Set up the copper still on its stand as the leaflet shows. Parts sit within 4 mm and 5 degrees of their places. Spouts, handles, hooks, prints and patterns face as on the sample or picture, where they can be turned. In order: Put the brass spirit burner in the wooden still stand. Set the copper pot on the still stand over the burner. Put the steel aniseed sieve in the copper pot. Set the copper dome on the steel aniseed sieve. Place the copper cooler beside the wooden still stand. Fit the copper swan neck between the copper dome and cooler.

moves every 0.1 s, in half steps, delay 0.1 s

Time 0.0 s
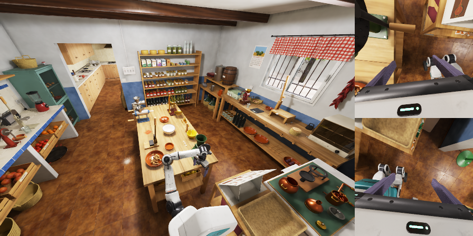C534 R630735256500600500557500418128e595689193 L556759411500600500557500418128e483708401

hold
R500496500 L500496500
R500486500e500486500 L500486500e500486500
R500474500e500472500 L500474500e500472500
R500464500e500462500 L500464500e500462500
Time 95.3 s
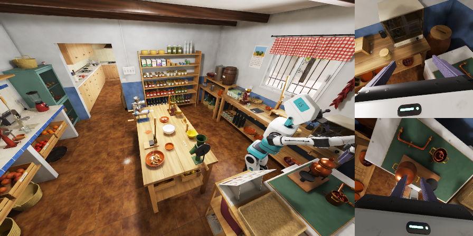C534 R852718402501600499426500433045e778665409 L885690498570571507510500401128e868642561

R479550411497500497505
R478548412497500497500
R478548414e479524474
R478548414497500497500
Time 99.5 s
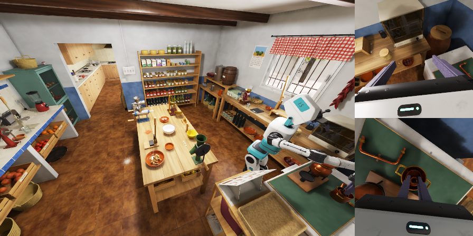C534 R843748362506600493426500433024e769682394 L885690498570571508511500401128e868641561

R475416534
R454440557e439450503
R441464573e423456501
R435482580e420470500
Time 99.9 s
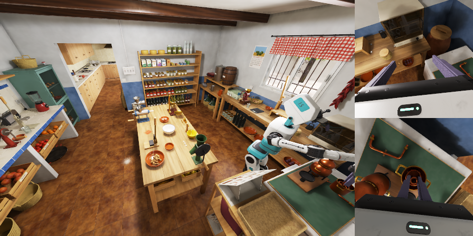C534 R834734373506599492426499432024e757671396 L885689498570571508511500401128e868641561

R436492582e423480503
R437494584e429482507
R435492584e435486509
R436494582e439490509
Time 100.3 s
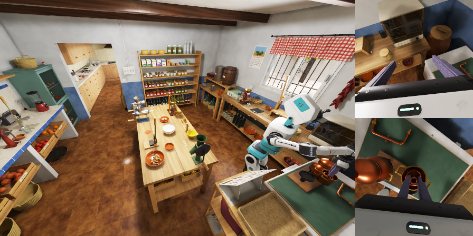C534 R819732391506599492426499432024e740667397 L885690498570571508511500401128e868642561

R448504568e453496506
R460516551e467502503
R477524529e483504500
R492524512
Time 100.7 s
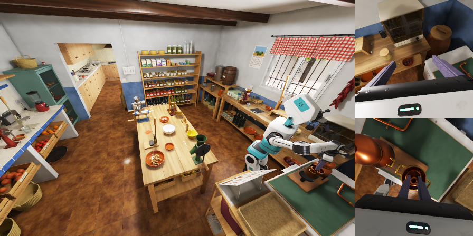C534 R810735402506600493426500432024e732667398 L885690498570571508511500401128e868641561

R499514503
R500506500
hold
hold
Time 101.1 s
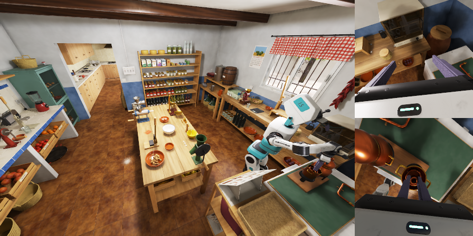C534 R810738403506600493426500433024e732668397 L885690498570571508511500401128e868641561

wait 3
R499504503500502500500
R499512503
R498516501
R498514501
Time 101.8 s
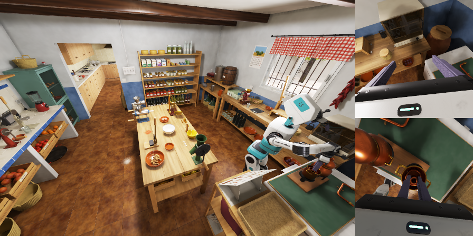C534 R810740403506600493426500433024e732669397 L885690498570571508511500401128e868641561

R500512500
R500512500
R500508500
R500502500
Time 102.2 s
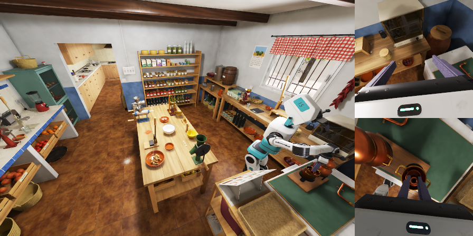C534 R810743403506600493426500433024e732670396 L885689498570571507511500401128e868641561

hold
hold
R500498500
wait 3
R500500500500500500520
hold
hold
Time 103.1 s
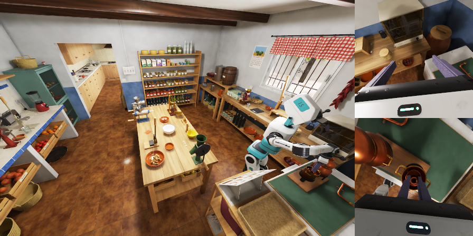C534 R810743403506600493426500433029e732670396 L885689498570571508511500401128e868641561

hold
hold
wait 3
R500482500 L500500494500506500500
R499458503 L498500486499514498500
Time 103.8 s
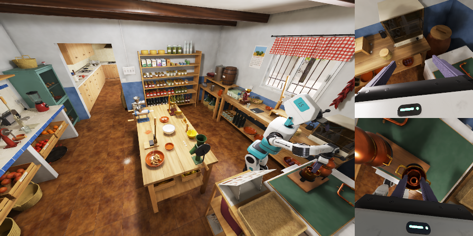C534 R810741403506600493426500433044e732670396 L885690497571571506509500400128e868641561

R501430502502502499500 L497500477499522498500
R504418500504506499500e500474517 L496500469499530498500
R520448496512514497500e516482509 L496500463497534499500
R538490493519524499500 L496502463497534499500
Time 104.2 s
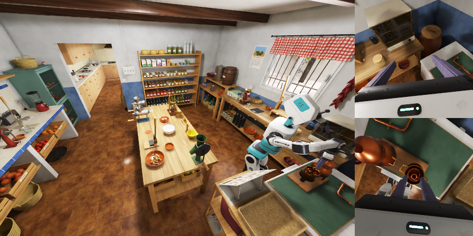C534 R812727403507600497422504437044e732665399 L884689491571569490487499401128e872644563

R548518490523528497500 L497502460499536498500
R549528489522530496500 L497502460499536498500e536524505
R548528490522530496500 L494500464497534499500
R548526491524530495500 L492500464497534499500
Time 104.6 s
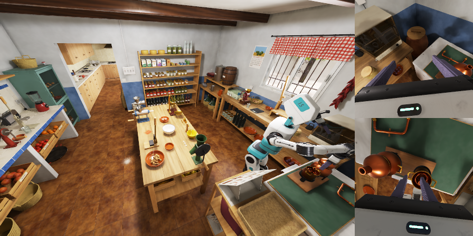C534 R822732401510599513410514458044e741669396 L883690482567568471461498408128e879649565

R550528491522528496500 L491500463499536498500
R549528489522528496500 L491502463499536498500
R551526488522530496500 L494502464497534499500
R549524489522530496500 L492500464497534499500
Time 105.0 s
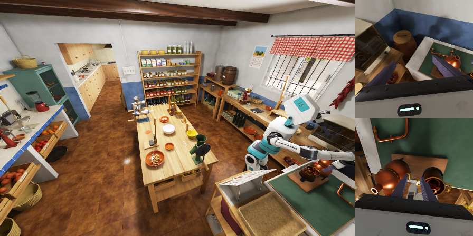C534 R834738399517595527404522483044e748675392 L881690474557567453438498422128e886655566

R549526489521528494500e525522492 L490500465499536498500
R551526488521528494500e523524493 L490500465499536498500
R551524488522530496500 L490502465497534499500
R551524488522530496500 L490502465497534499500
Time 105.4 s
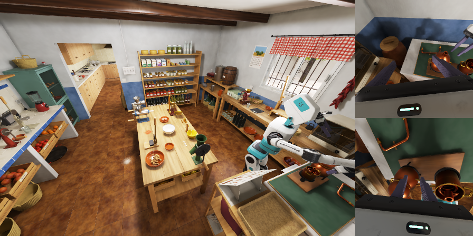C534 R845743396527588538404526509044e754681391 L879690466543566438419499442128e893662567

R551524488522530496500 L490500465499536498500
R551524488522528496500 L490500465499536498500
R552524485521528494500 L491500467497534499500
R552524485521530494500 L489502468497534499500
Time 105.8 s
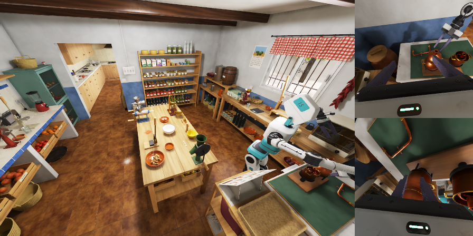C534 R857749393540580545410525535044e760689389 L877690458525565428406499466128e898669567

R550524486522530496500 L490512474499528498500
R550524486522530496500 L493522481500522500500
R552524485524530495500 L496526489500512500500
R552524484524530495500 L499524496500504500500
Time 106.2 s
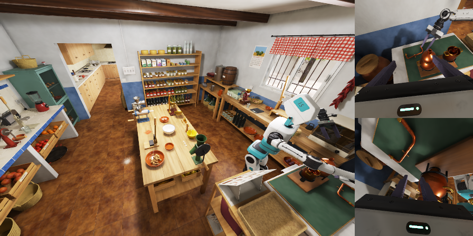C534 R868754390553570548421519559044e765698389 L875694454513565425402500483128e901674567

R552524484522528496500 L500516500
R552524484522528496500 L500508500
R550530484522530496500
R545538484520530496500
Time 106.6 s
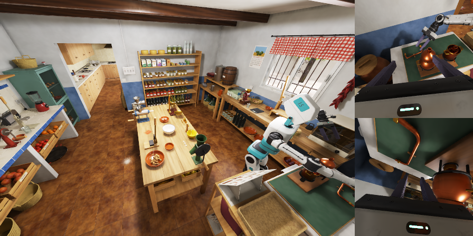C534 R880760387565560546437509577044e770707390 L875697454513565425401500483128e902675567

R534550488517526495500
R522558491514520497500e504540505
R510550494510514498500e501530504
R504534499506508498500
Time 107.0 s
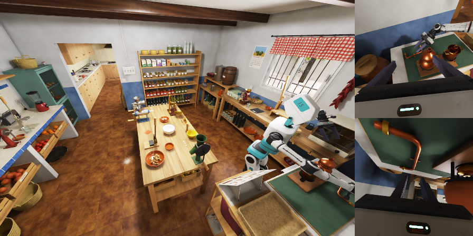C534 R885772385573554542450500586044e772716391 L875697454513565425401500483128e902675567

R500518500
R500508500
hold
hold
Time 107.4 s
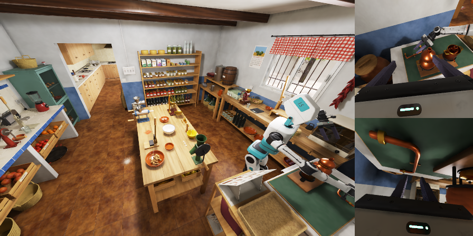C534 R885774385574553542451500587044e772718391 L875697454513565425401500483128e902675567

hold
R499518498
R497538499
R497550499
R499548498
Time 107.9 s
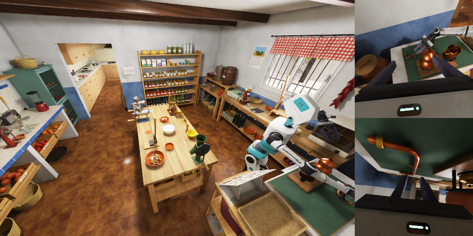C534 R885780385574553542451500587044e773722392 L875697454513565425401500483128e902675567

R500540500501500502500
R500528500
R500514500
hold
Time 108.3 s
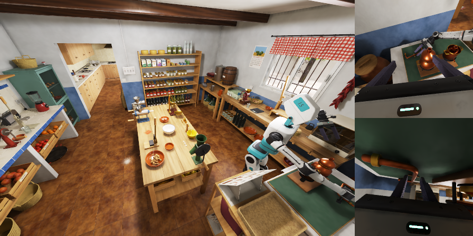C534 R885788385573553542451499587044e776727395 L875697454513565425401500483128e902675567

hold
R499500498500500500460
R499500498500500500460
R500500500500500500460
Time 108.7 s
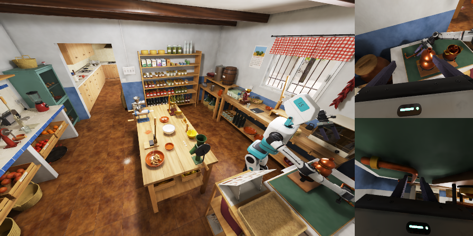C534 R885788384574553542451499587044e776727395 L875697454513565425401500483128e902675567

hold
hold
R500500500500500500475
hold
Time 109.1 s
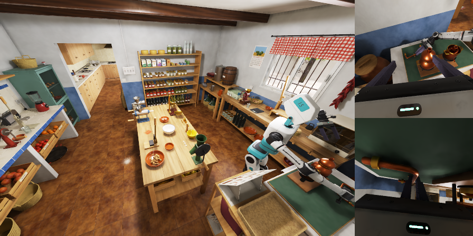C534 R885788385573553542451499587013e775727395 L875697454513565425401500483128e902675567

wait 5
R500480500
R500456500
R500428500507500501500
R500408504515500505500
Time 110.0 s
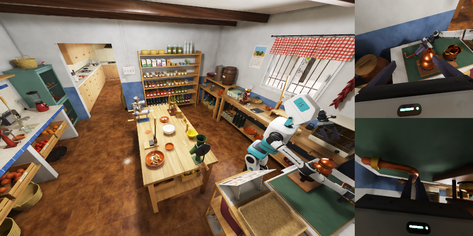C534 R885781385573553542451499587013e773721392 L875697454513565425401500483128e902675567

R498396505523500508500
R493396509530500510500e513454499
R482404514533500508500e505460496
R470416516534500510500 Le506506498
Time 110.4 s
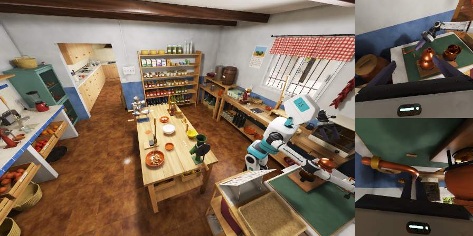C534 R884759386570549552452479585013e774711392 L875697454513565425401500483128e902675567

R458432519534500510500
R452444526534500510500
R448446527535500512500
R446446526535498512500
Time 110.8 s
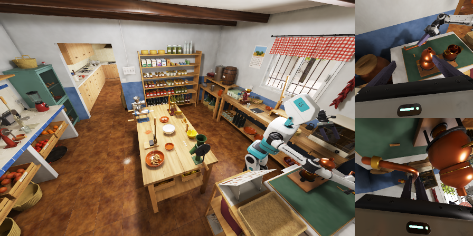C534 R874744391566540563456453576013e765707388 L875697454513565425401500483128e902676566

R448448525534498510500
R450448525534500510500e455484490
R448446525535500512500
R448448525535498512500
